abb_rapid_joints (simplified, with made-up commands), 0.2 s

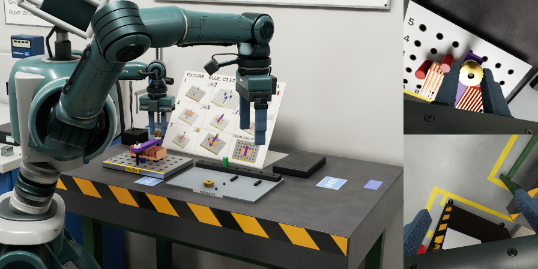R joints -20 135 31 102 -49 85 -150, 411 -304 323, 0 0 -100, 0 100 0, 110. L joints 111 103 -111 112 -94 91 74, 304 503 107, 0 -1 -100, 90 -43 0, 27. Torso joints 362. Base. Camera 88 -1490 659, 17 95 -27, 98 -18 0
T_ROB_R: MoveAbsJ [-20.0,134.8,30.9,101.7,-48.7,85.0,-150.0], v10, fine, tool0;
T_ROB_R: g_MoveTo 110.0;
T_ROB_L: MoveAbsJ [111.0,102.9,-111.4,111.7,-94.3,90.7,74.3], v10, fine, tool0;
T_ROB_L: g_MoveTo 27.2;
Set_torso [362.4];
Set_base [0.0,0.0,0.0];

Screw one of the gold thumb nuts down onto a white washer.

T_ROB_R: MoveAbsJ [-20.1,134.8,30.9,101.8,-48.7,84.9,-150.0], v10, fine, tool0;
T_ROB_L: MoveAbsJ [112.6,102.6,-113.0,111.5,-94.5,91.1,43.9], v40, fine, tool0;
T_ROB_L: g_MoveTo 19.4;
Set_base [-0.2,0.0,0.0];
